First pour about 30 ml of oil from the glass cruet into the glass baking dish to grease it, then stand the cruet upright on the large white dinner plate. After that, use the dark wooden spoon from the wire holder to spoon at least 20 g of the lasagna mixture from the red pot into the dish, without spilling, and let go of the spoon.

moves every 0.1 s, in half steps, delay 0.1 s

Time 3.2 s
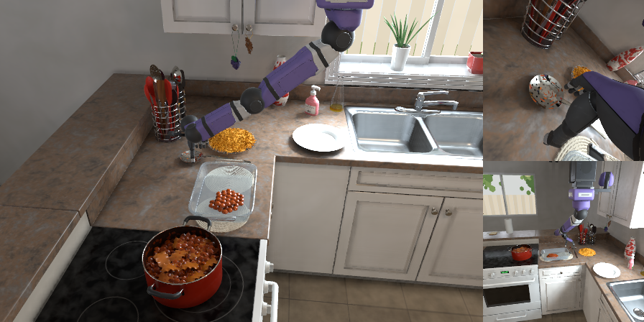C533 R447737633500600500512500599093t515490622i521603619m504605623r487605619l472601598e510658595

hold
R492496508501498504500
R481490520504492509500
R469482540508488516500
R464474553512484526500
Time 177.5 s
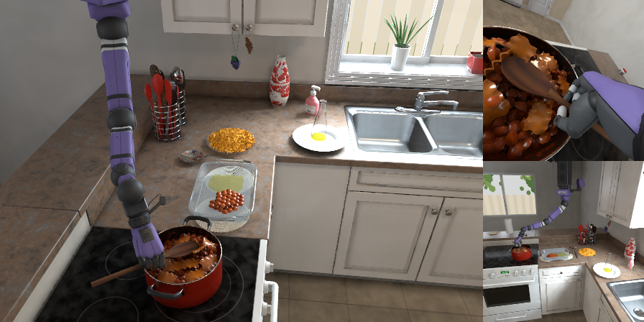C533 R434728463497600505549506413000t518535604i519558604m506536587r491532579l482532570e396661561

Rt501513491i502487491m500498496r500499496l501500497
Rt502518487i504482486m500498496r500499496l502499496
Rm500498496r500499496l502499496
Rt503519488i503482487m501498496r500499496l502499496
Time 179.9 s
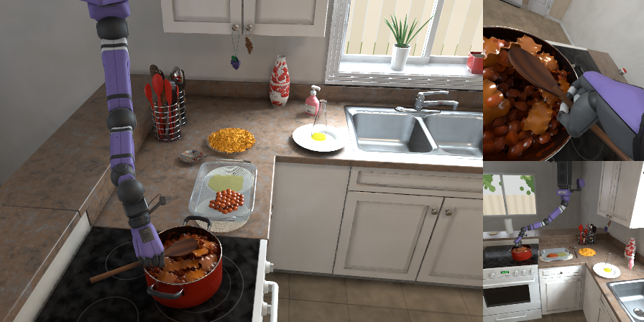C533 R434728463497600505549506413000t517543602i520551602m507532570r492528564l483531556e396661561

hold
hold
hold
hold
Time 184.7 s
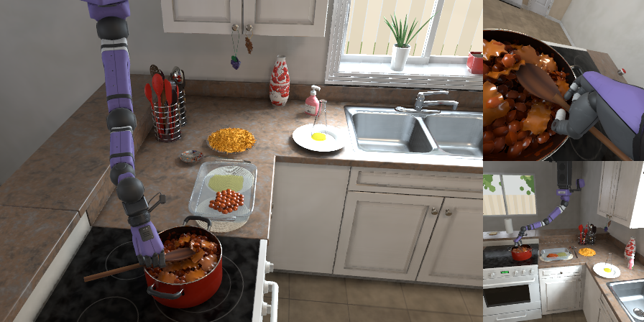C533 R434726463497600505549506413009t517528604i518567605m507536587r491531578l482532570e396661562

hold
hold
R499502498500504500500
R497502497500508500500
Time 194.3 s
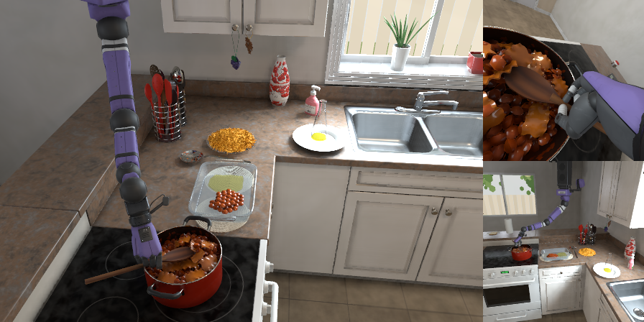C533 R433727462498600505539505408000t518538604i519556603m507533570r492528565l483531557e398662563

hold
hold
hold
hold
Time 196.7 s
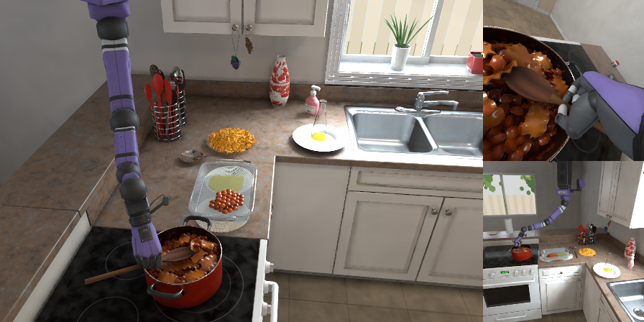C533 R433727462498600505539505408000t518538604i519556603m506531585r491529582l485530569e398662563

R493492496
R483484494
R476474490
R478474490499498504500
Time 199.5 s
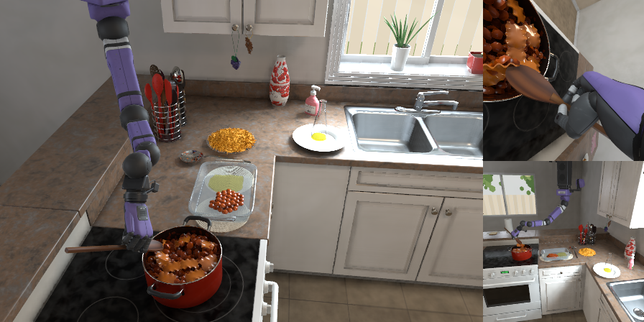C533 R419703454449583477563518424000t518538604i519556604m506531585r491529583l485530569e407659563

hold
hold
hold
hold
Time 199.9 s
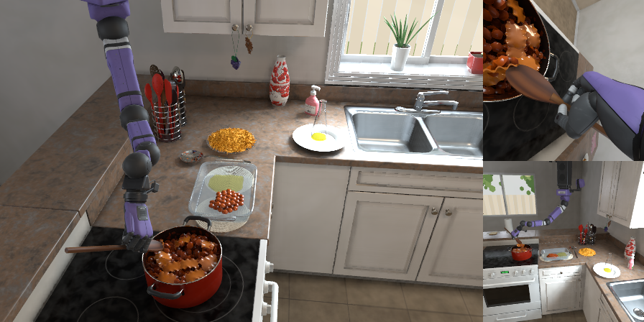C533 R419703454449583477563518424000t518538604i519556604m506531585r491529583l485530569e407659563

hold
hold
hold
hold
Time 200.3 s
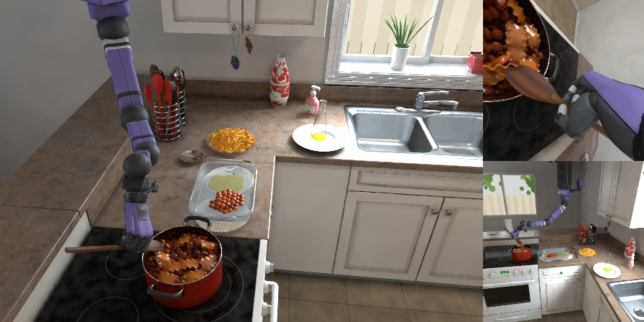C533 R419703454449583477563518424000t518538604i519556604m506531585r491529583l485530569e407659563

hold
hold
hold
hold
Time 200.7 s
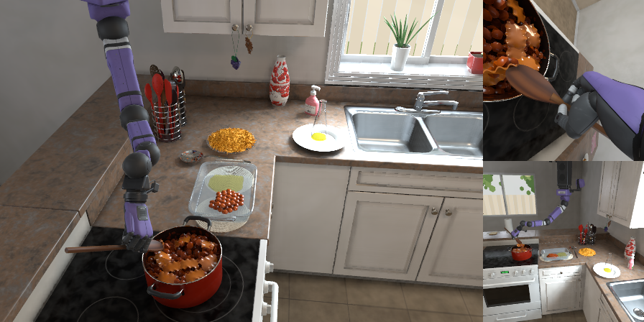C533 R419703454449583477563518424000t518538604i519556604m506531585r491529583l485530569e407659563

hold
hold
hold
hold
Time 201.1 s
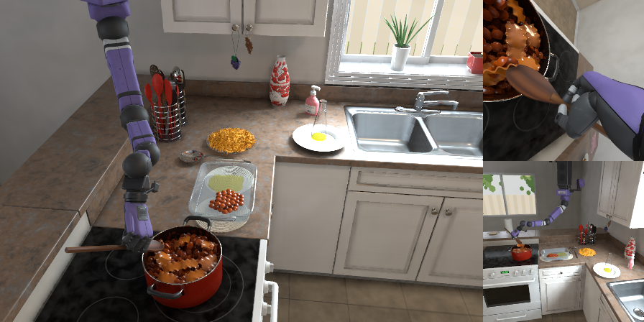C533 R419703454449583477563518424000t518538604i519556604m506531585r491529583l485530569e407659563

hold
hold
hold
hold
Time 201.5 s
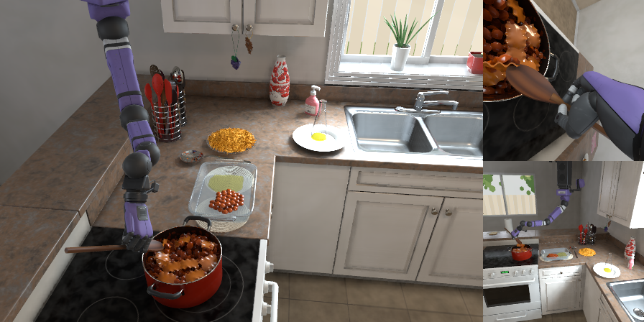C533 R419703454449583477563518424000t518538604i519556604m506531585r491529583l485530569e407659563

hold
hold
hold
hold
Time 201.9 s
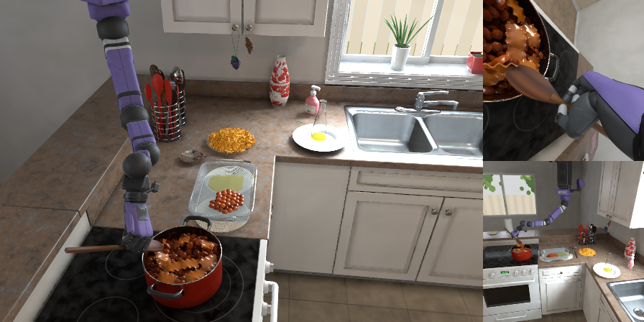C533 R419703454449583477563518424000t518538604i519556604m506531585r491529583l485530569e407659563

hold
hold
hold
hold
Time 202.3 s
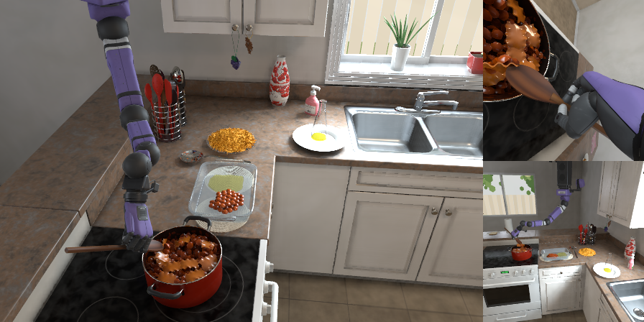C533 R419703454449583477563518424000t518538604i519556604m506531585r491529583l485530569e407659563

hold
hold
hold
hold
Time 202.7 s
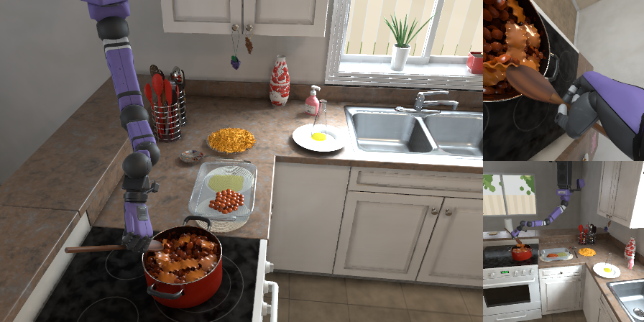C533 R419703454449583477563518424000t518538604i519556604m506531585r491529583l485530569e407659563

hold
hold
hold
hold
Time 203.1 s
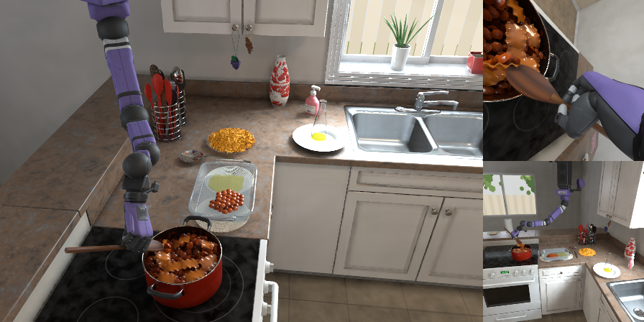C533 R419703454449583477563518424000t518538604i519556604m506531585r491529583l485530569e407659563

hold
hold
hold
hold
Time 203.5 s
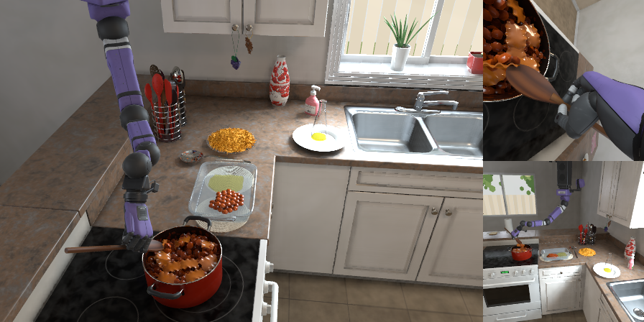C533 R419703454449583477563518424000t518538604i519556604m506531585r491529583l485530569e407659563

hold
hold
hold
hold
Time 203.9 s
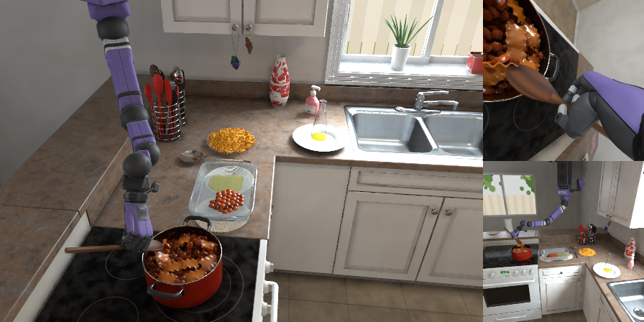C533 R419703454449583477563518424000t518538604i519556604m506531585r491529583l485530569e407659563

hold
hold
hold
hold
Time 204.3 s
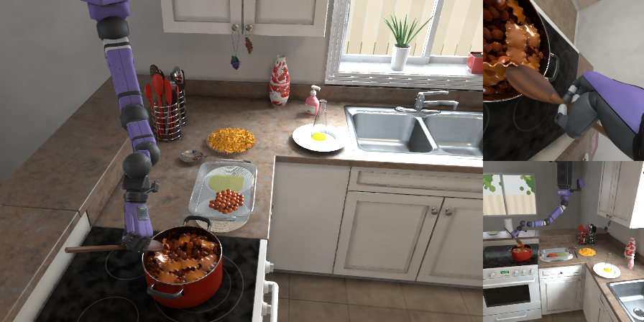C533 R419703454449583477563518424000t518538604i519556604m506531585r491529583l485530569e407659563

hold
hold
hold
hold
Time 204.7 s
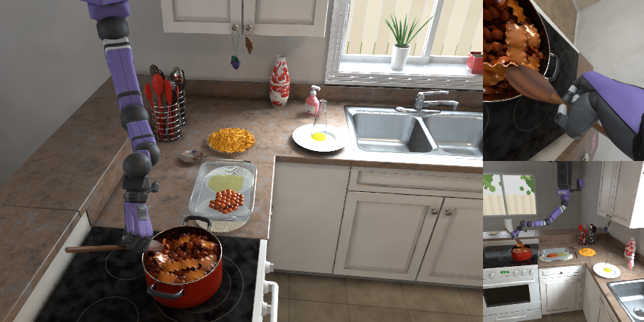C533 R419703454449583477563518424000t518538604i519556604m506531585r491529583l485530569e407659563

hold
hold
hold
hold
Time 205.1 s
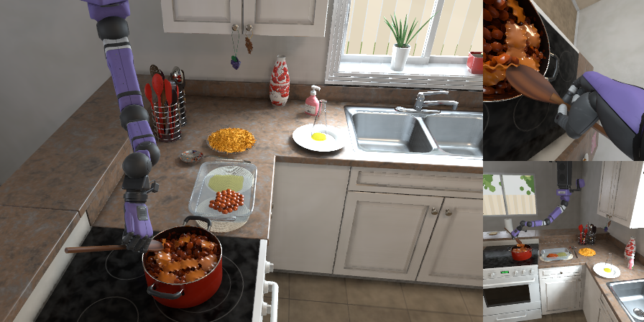C533 R419703454449583477563518424000t518538604i519556604m506531585r491529583l485530569e407659563

hold
hold
hold
hold
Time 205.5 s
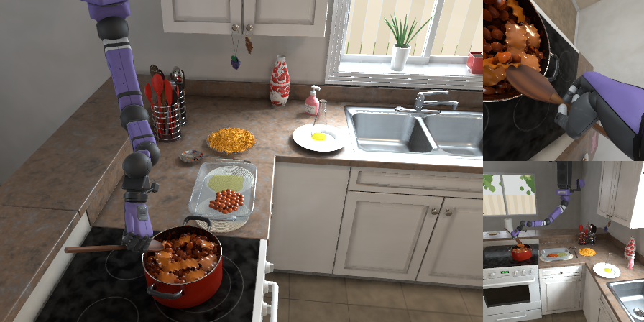C533 R419703454449583477563518424000t518538604i519556604m506531585r491529583l485530569e407659563

hold
hold
hold
hold
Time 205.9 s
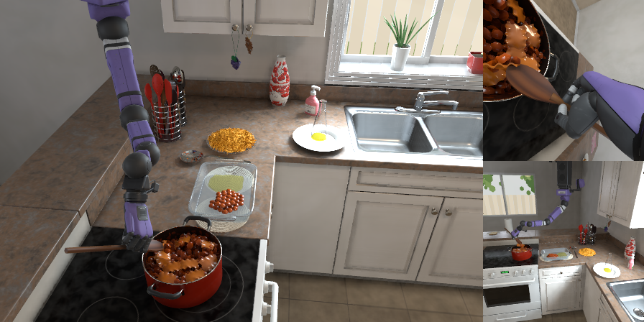C533 R419703454449583477563518424000t518538604i519556604m506531585r491529583l485530569e407659563

hold
hold
hold
R504502516494496499500
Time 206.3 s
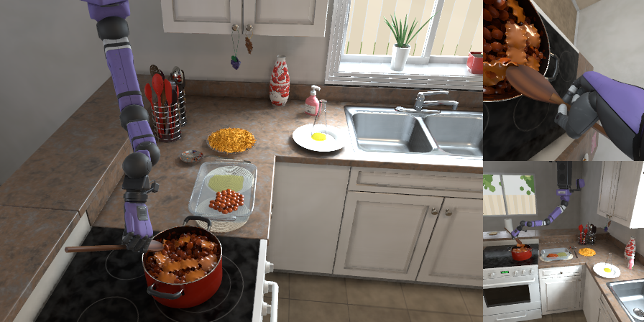C533 R419703454449583477563518424000t518538604i519556604m506531585r491529583l485530569e407659563

R508504533488494499500
R509510548486492499500
R508508543484492498500
R505514538486492499500
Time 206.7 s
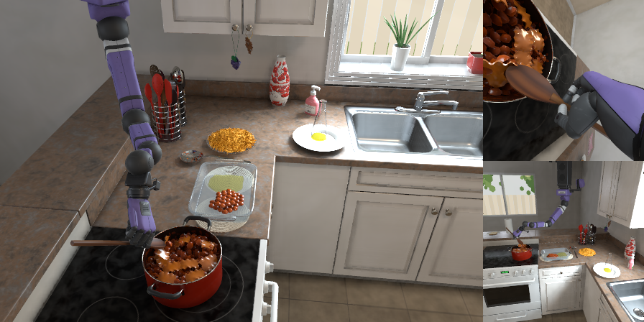C533 R421703459450581470565513425000t518538604i519556604m506531585r491529583l485530569e405667571

R504522532490494500500
R504522517492496498500
R502526509494498499500
R499528504496498499500
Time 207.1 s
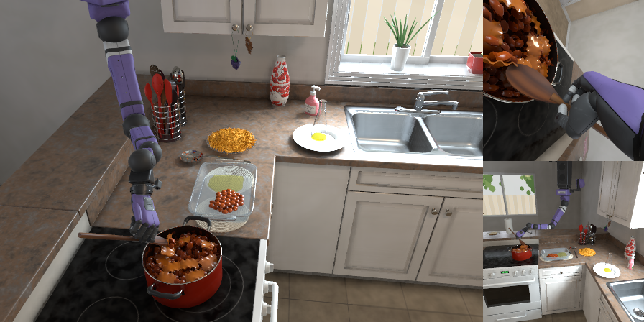C533 R422707465453579462569506428000t518538604i519556604m506531585r491529583l485530569e402676580

R500528502
R499528504498498501500
R500528502496498501500
R499524496
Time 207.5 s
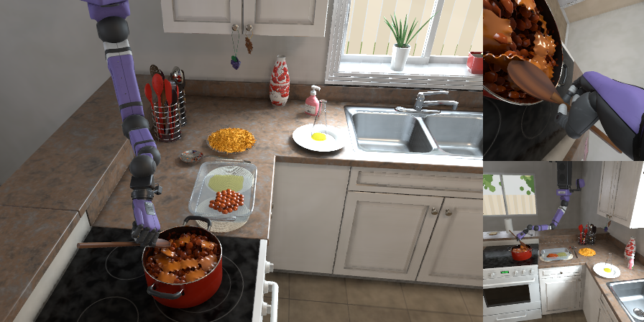C533 R422712465453578459569504428000t519538604i519556604m506531585r491529583l485530569e401678582

R498516485498500500500
R498504477498502500500
R496498474498502501500
R497492470496502501500
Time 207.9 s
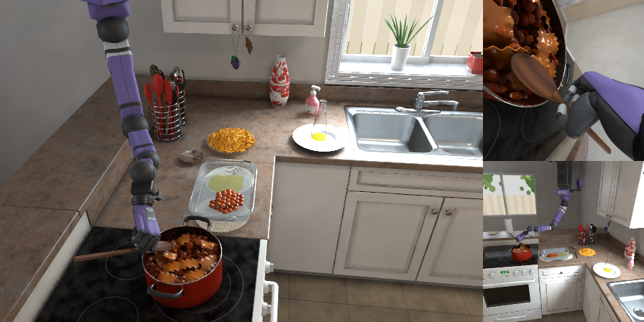C533 R421716463453578458569503428000t519538604i519556604m506531585r491529583l485530569e401677581

R499490471496502501500
R499484471496504501500
R502478474496506501500
R504470476496508501500
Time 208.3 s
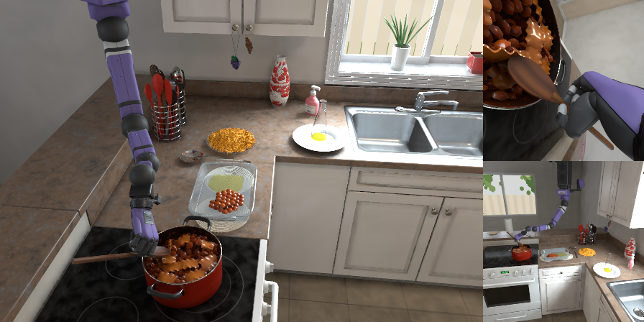C533 R421714457452576457568502427000t519538604i519556604m506531585r491529583l485530569e402674577

R503466480496508501500
R502464482496508501500
R501470486496508501500
R502480490
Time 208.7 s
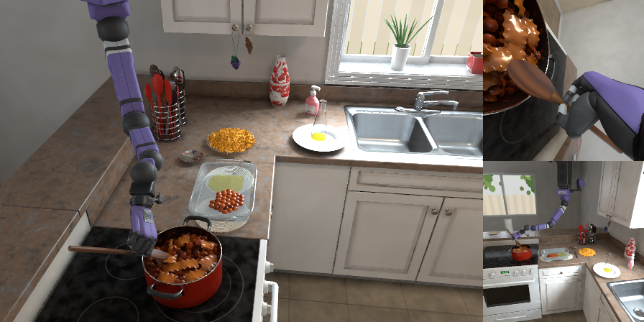C533 R421707453449575458564500423000t519538604i519556604m506531585r491529583l485530569e405670573

R501492496
hold
hold
hold
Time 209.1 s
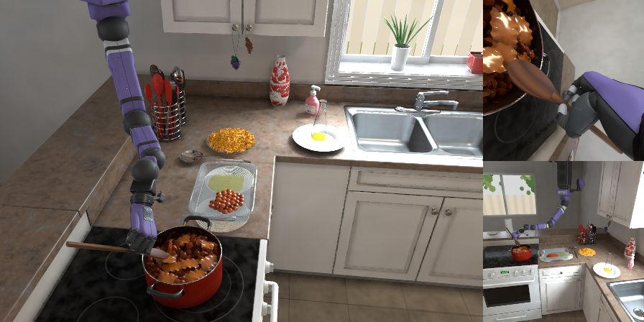C533 R422705451448574458562499422000t519538604i519556604m506531585r491529583l485530569e406668572

hold
hold
hold
hold
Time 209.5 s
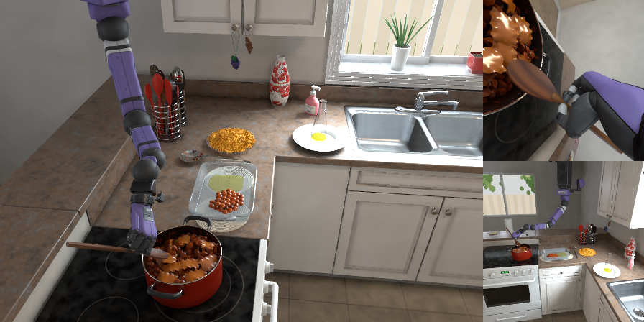C533 R422705451448574458562499422000t519538604i519556604m506531585r491529583l485530569e406668572

hold
hold
hold
hold
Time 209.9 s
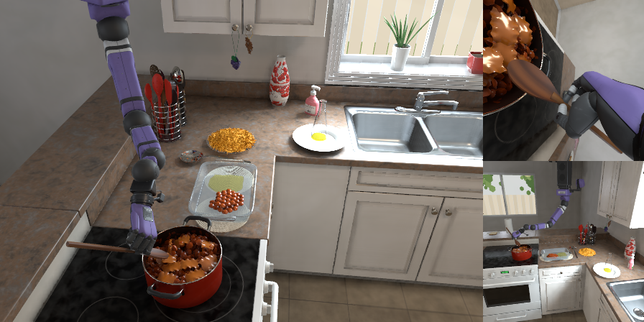C533 R422705451448574458562499422000t519538604i519556604m506531585r491529583l485530569e406668572

hold
hold
hold
hold
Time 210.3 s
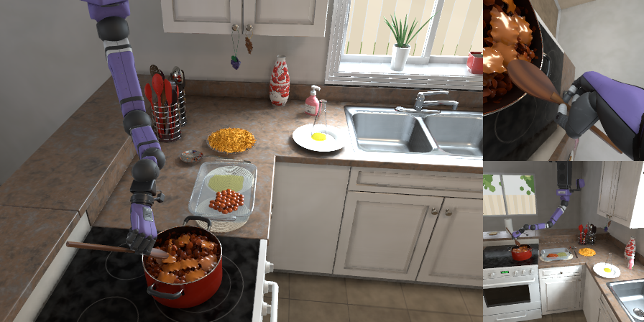C533 R422705451448574458562499422000t519538604i519556604m506531585r491529583l485530569e406668572

hold
hold
hold
hold
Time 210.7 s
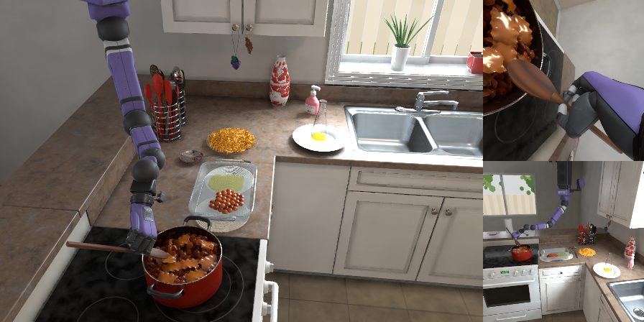C533 R422705451448574458562499422000t519538604i519556604m506531585r491529583l485530569e406668572

hold
hold
hold
hold
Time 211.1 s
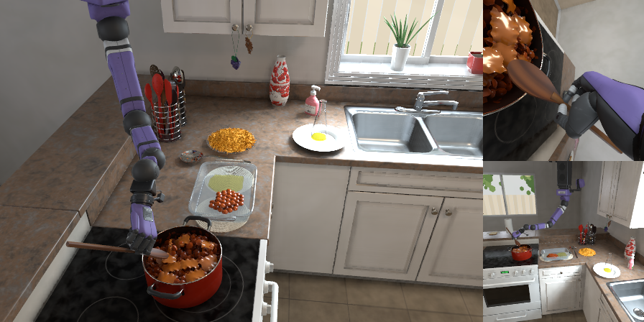C533 R422705451448574458562499422000t519538604i519556604m506531585r491529583l485530569e406668572

hold
hold
hold
hold
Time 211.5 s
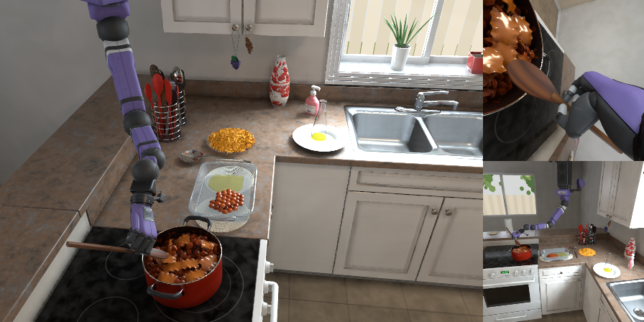C533 R422705451448574458562499422000t519538604i519556604m506531585r491529583l485530569e406668572

hold
hold
hold
hold
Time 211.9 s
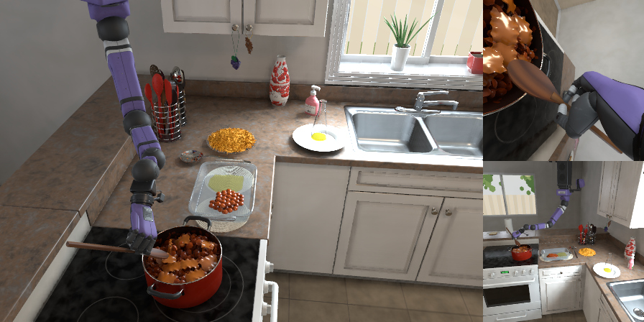C533 R422705451448574458562499422000t519538604i519556604m506531585r491529583l485530569e406668572

hold
hold
hold
hold
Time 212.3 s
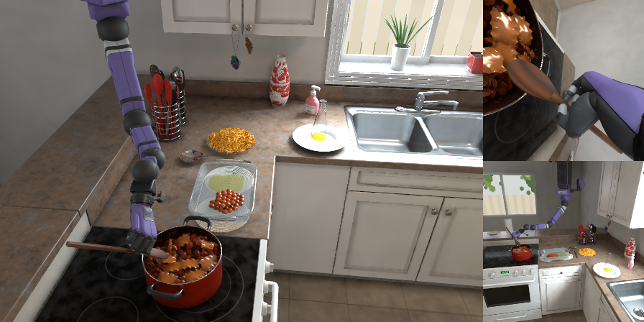C533 R422705451448574458562499422000t519538604i519556604m506531585r491529583l485530569e406668572

hold
hold
hold
hold
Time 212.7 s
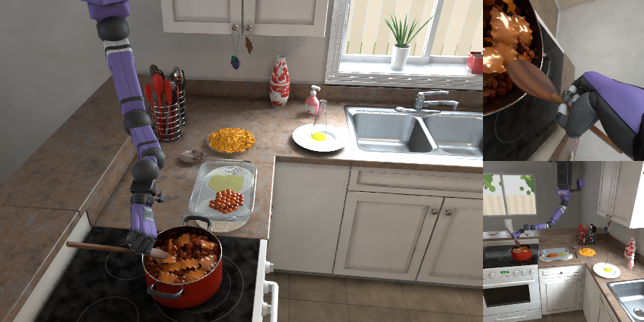C533 R422705451448574458562499422000t519538604i519556604m506531585r491529583l485530569e406668572

hold
hold
hold
Rm500500505r500502506l498500505
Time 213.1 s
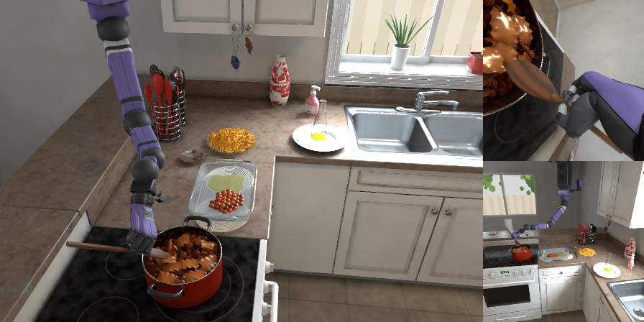C533 R422705451448574458562499422000t519538604i519556604m506531585r491529583l485530569e406668572

Rr500502507l498501506
Rm499500505r499502506l499501506
Rm499500505r499502506l500501505
Rm500500505r500501505l500500504
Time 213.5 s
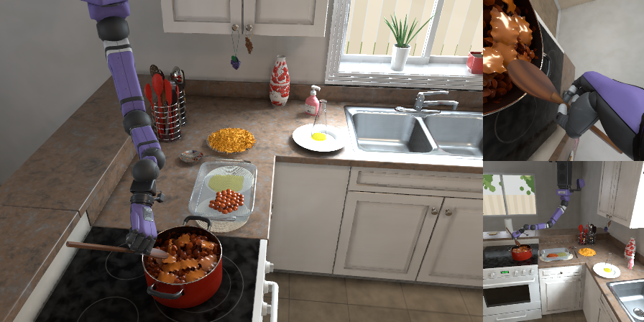C533 R422705451448574458562499422000t519538604i519556604m506531590r491531589l484530575e406668572

Rm500501504r500501505l500500504
Rr500501505l500501504
hold
hold
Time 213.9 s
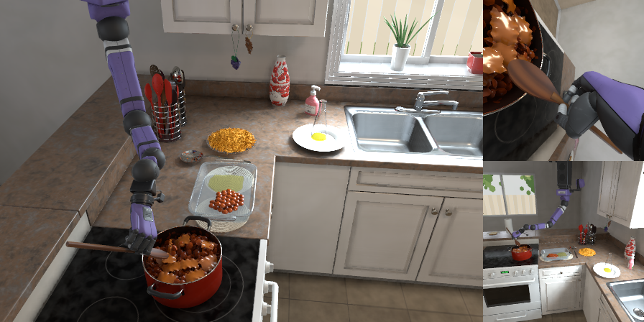C533 R422705451448574458562499422000t519538604i519556604m506531594r491533595l484531580e406668572

hold
hold
hold
hold
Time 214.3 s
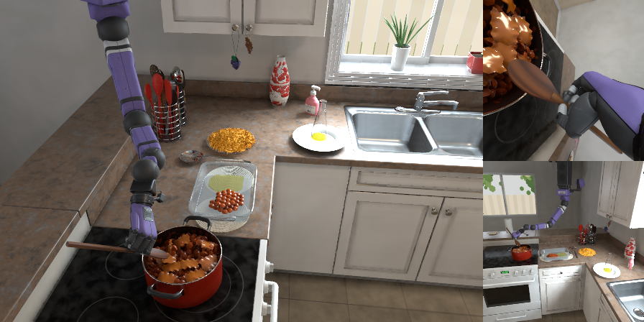C533 R422705451448574458562499422000t519538604i519556604m506532595r490533598l484532582e406668572

hold
hold
hold
hold
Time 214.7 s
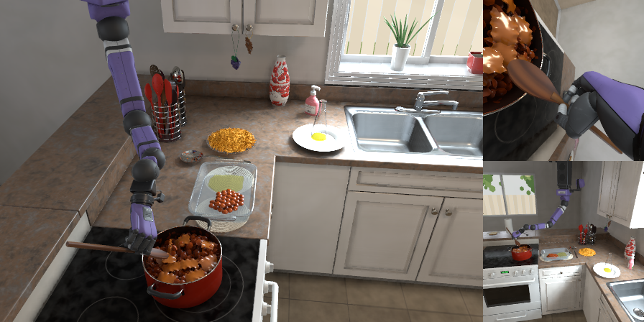C533 R422705451448574458562499422000t519538604i519556604m506532595r490533598l484532582e406668572

hold
hold
hold
R512500509494500507500
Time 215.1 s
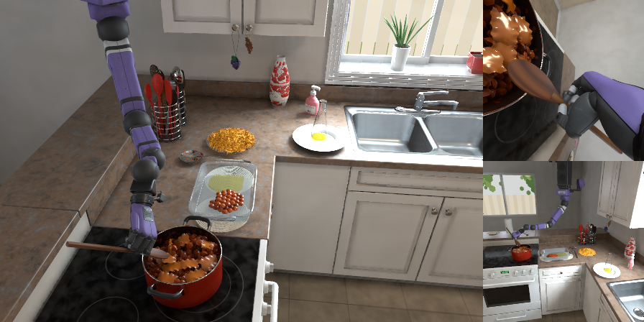C533 R422705451448574458562499422000t519538604i519556604m506532595r490533598l484532582e406668572

R527500517491502512500
R539502526487502517500
R537500524485502517500
R533510525488502514500
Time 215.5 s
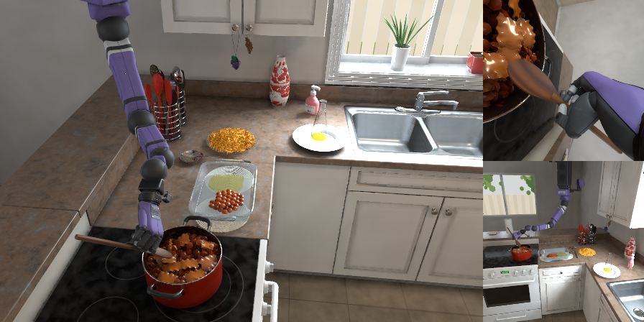C533 R426704454443568454562499421000t519538604i519556604m506532595r490533598l484532582e410669575

R528516521493502511500
R523520516
R521524514
R517524513500502500500
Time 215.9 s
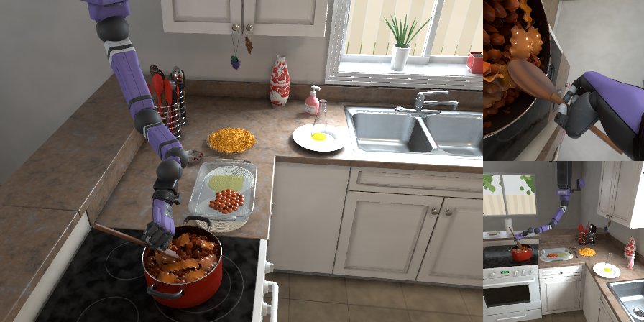C533 R431707458438561451561499421000t519538604i519556604m506532595r490533598l484532582e414670578

R516524512502502499500
R516524510
R516526510502500499500
R516526512502500499500
